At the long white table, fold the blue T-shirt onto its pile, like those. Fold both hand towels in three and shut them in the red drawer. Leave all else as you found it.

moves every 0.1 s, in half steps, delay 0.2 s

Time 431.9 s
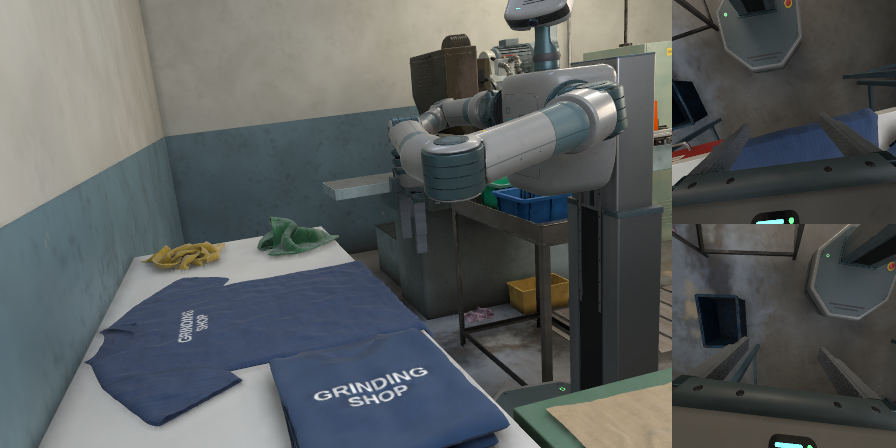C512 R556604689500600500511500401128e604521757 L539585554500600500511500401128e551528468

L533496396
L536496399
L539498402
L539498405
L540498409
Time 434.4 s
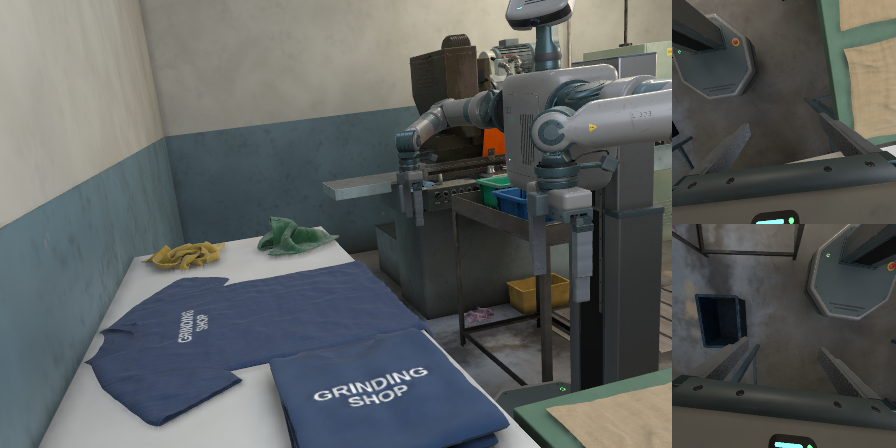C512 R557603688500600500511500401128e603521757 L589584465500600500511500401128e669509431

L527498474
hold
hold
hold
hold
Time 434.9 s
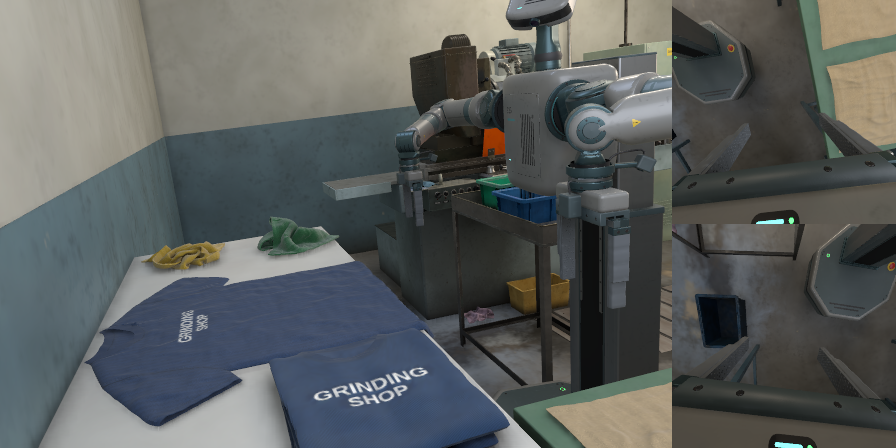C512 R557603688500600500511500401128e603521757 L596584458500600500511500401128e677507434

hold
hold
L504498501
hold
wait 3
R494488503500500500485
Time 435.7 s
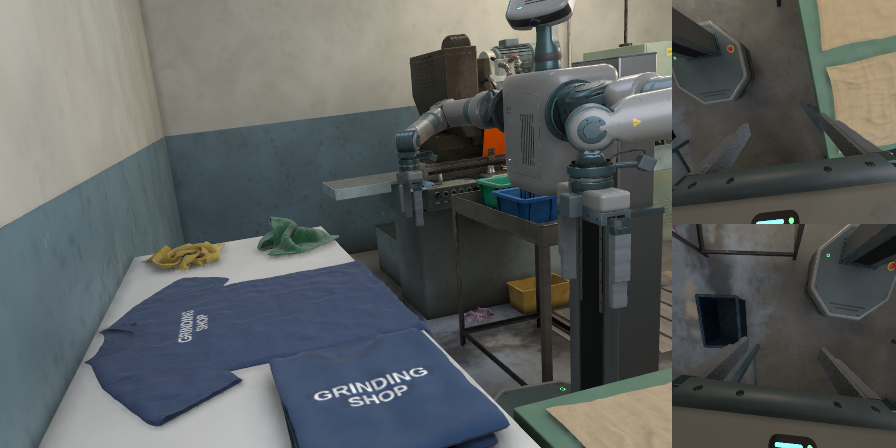C512 R557603688500600500511500401128e603521757 L596584458500600500511500401128e677507434

R487476504500500500471
R474458508
R466446511500500500485
R456436512
R453430512500500500485
R450426515
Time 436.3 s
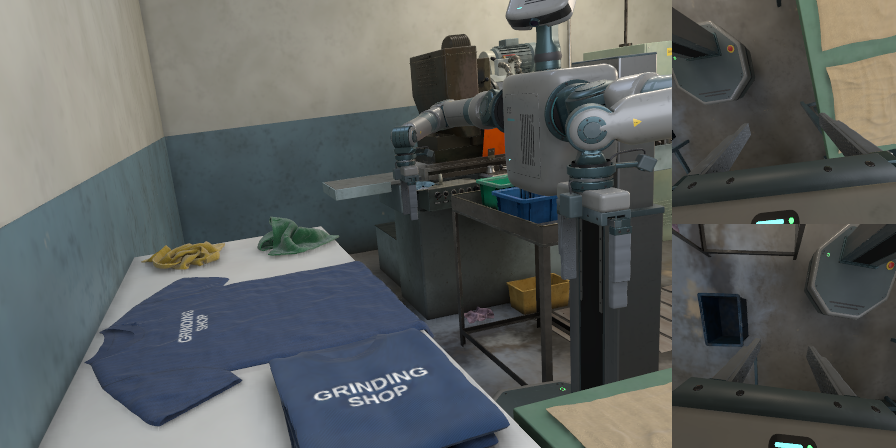C512 R553598689500600500511500401084e603522757 L596584458500600500511500401128e677507434

R450424515501500501491
R453428515
R457432513
R464444512500500500500e461520485
R472456508e468506489
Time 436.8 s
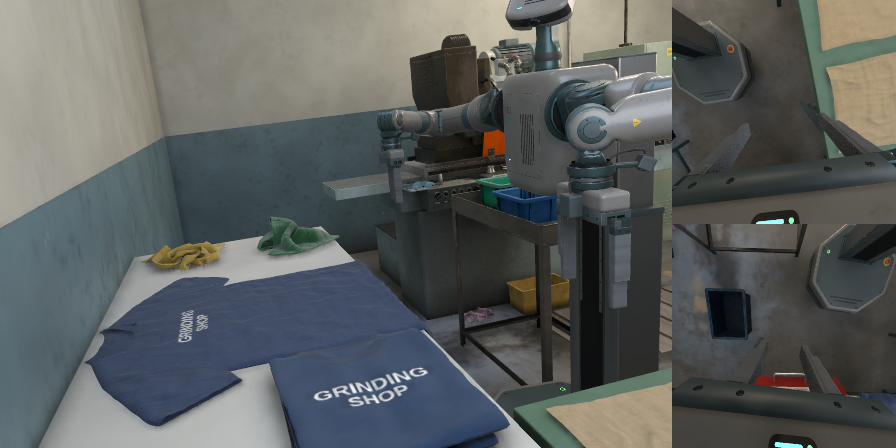C512 R542582692500600500510500401060e596531755 L596584458500600500511500401128e677507434

R483472505
hold
hold
hold
hold
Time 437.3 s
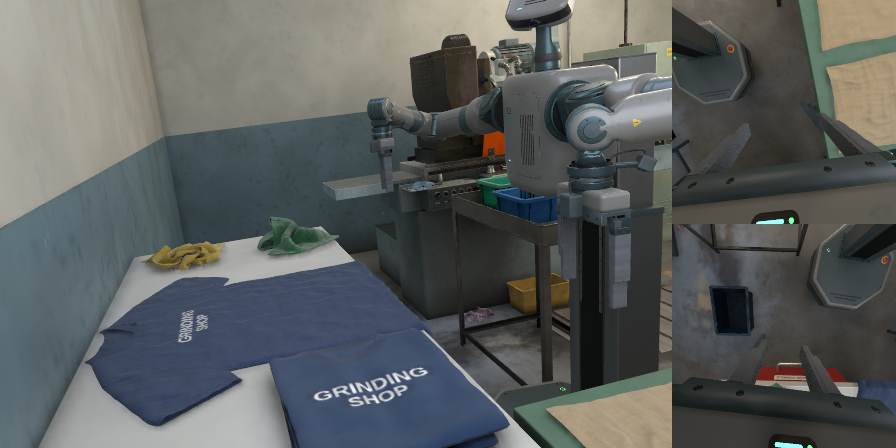C512 R537575694500600500510500401060e592532754 L596584458500600500511500401128e677507434

hold
hold
R503498500
R504498501
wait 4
B503500501
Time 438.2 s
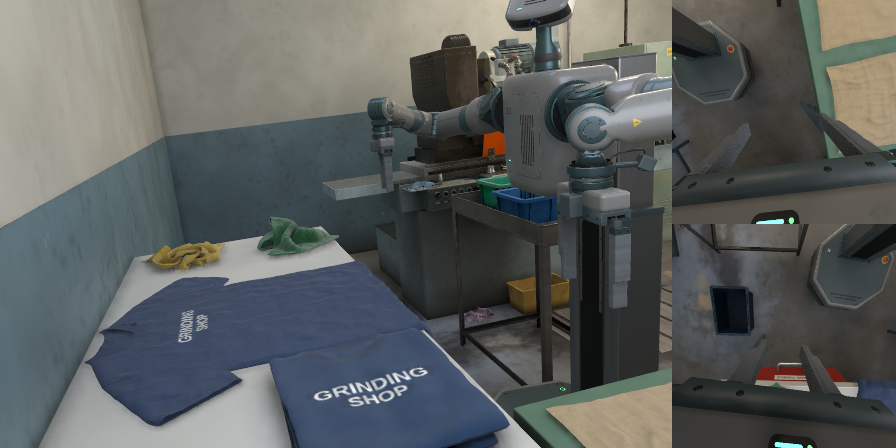C512 R537575694500600500510500401060e592531754 L596584458500600500511500401128e677507434

B511499503
B523497506
B536496509
L493500501500500500500 B547495512
B555494514
B562493515
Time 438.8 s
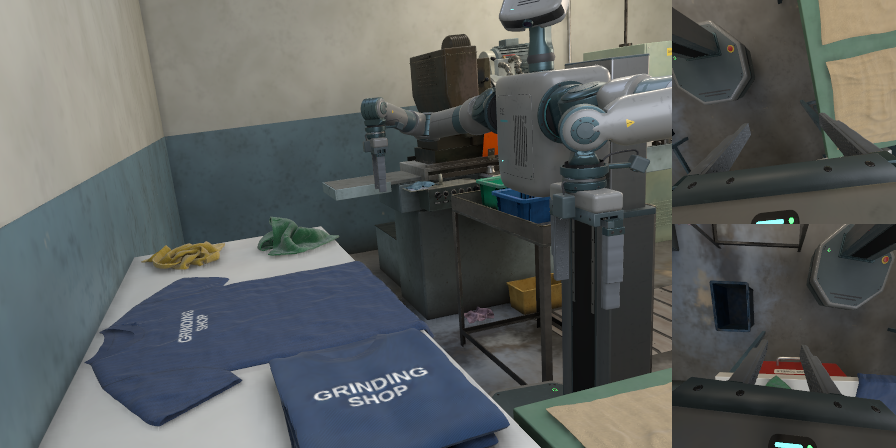C512 R528574692499600500512500401060e581531753 L591584457500600500512500401128e672507435

B566493516
B567493517
B565493517
B562494516
B556495514
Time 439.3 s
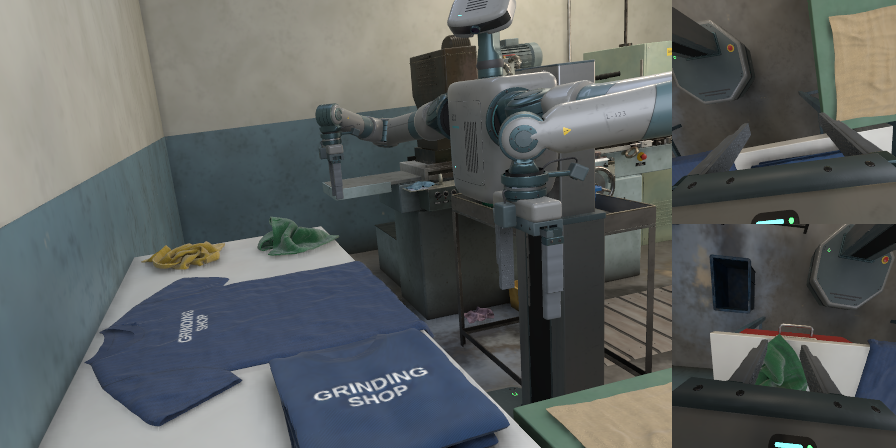C512 R490575685500600500517500402060e541531749 L566584454500600500518500402128e649507436

B547495512
B537496510
B525497507
B513499503
hold
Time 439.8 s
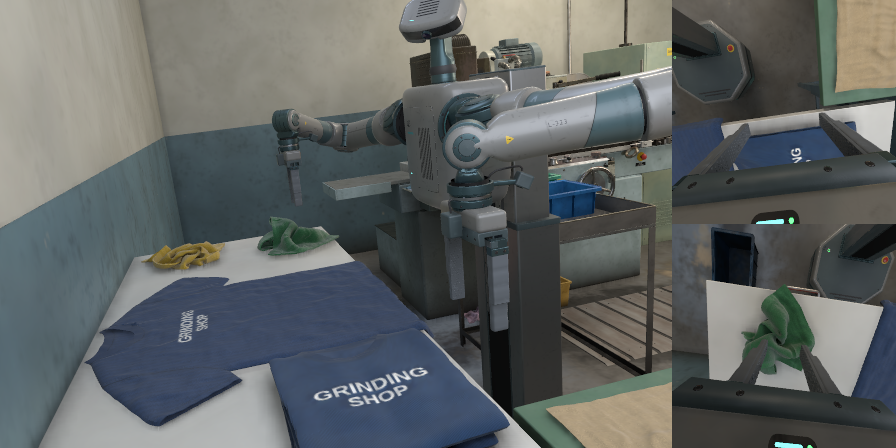C512 R457575676500600500522500403060e504531742 L545584449500600500523500403128e628507436

hold
hold
hold
hold
hold
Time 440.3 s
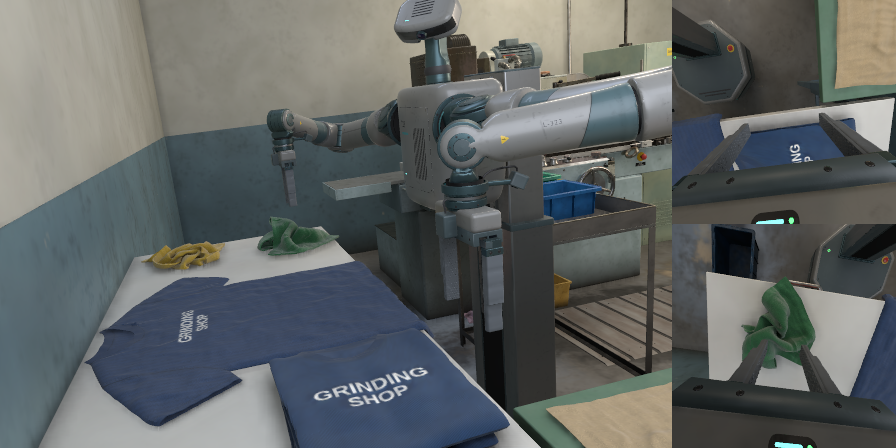C512 R456575676500600500523500403060e503531742 L544584449500600500523500403128e627507436

hold
hold
E496501
E477504
E446508
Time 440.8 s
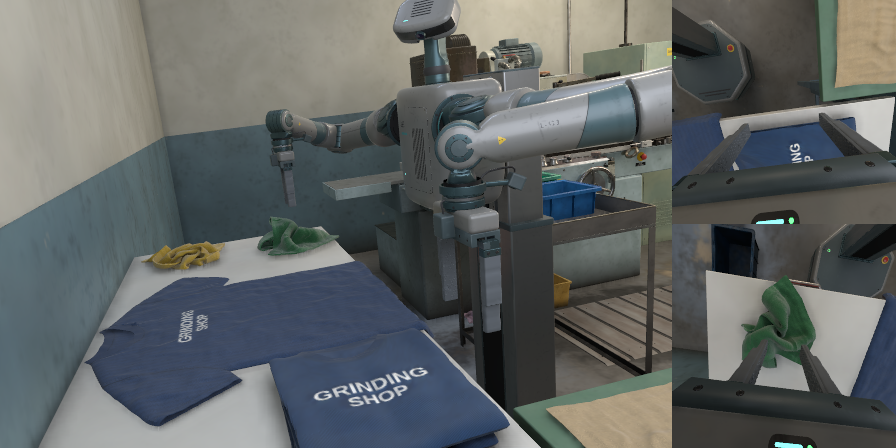C512 R456575676500600500523500403060e503531742 L544584449500600500523500403128e627507436

E412513
E387517
E380518
E391517
E420512
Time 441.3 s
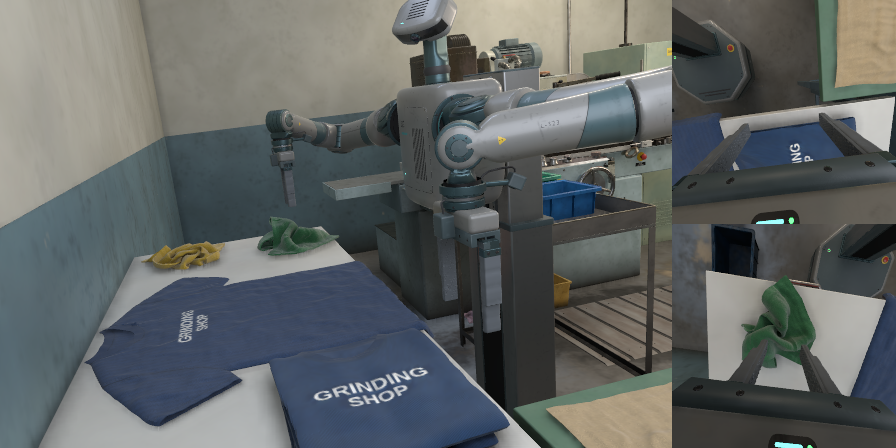C512 R455575676500600500523500403060e503531742 L543584449500600500523500403128e627507436

hold
hold
hold
hold
hold
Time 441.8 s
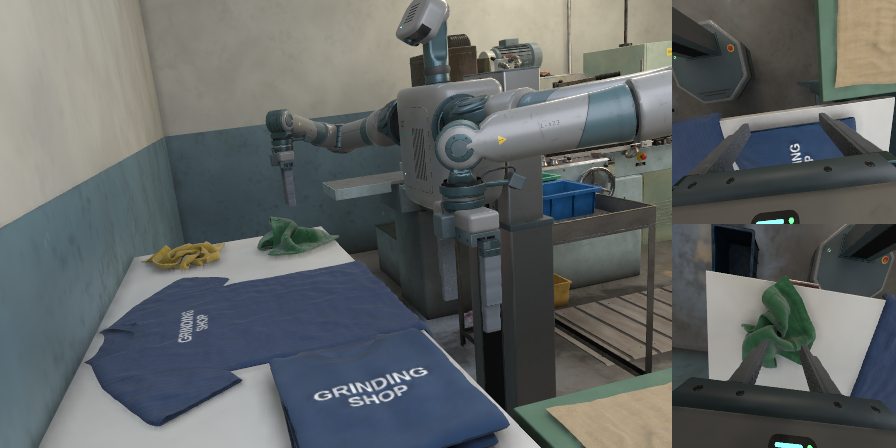C512 R456575676500600500523500403060e503531742 L543584449500600500523500403128e627507436

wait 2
R492498490e483510492 L488496507500500500496
R481498477500500502500e467516482 L472494516500500500492
R464500459499500504500e446526469 L448492529
R453500448e433518462 L433490540500500500495
R445500436499500506500e425518454 L421488549
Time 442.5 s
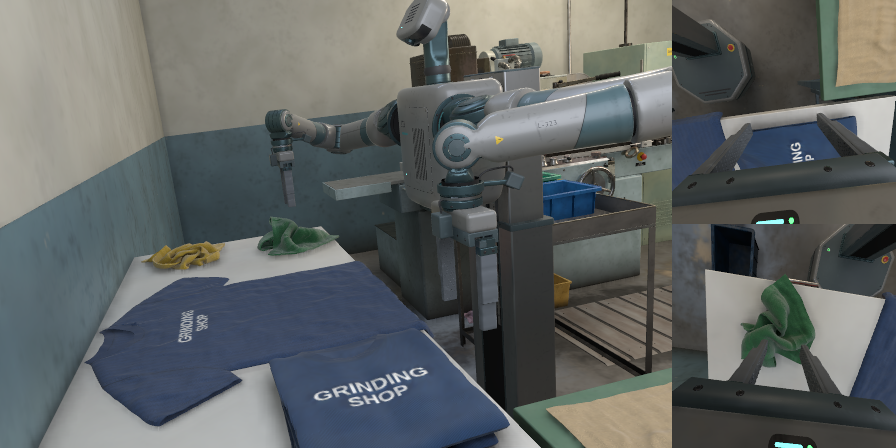C512 R455575675500600500523500403060e501532741 L542584450500600500523500403120e625508434

R440498431499500506500e420508448 L417488557500500500496
R437498426498500508500e420500446 L418488563
R437498426e422488447 L419488565500500500496
R437498426498500508500e426480446 L423490568
R437496426e430480447 L426490571502502500496
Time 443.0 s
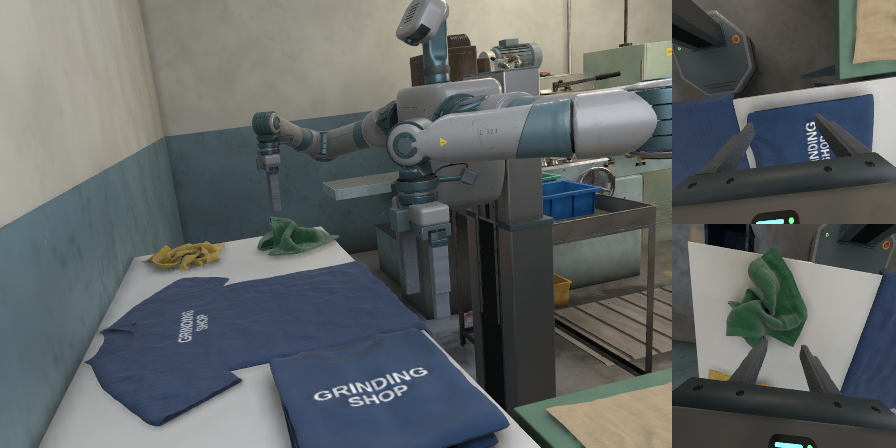C512 R443575662497600499523500403060e486535732 L526582459500600500523500403111e604513425

R438498424496500507500e435484444 L431494574
R438498424496500507500e437484442 L435494575500500500496
R440498424498500508500e438488438 L441496579500500502500
R440498424498500508500 L445496579500500502495
R442498425498500508500 L448498582
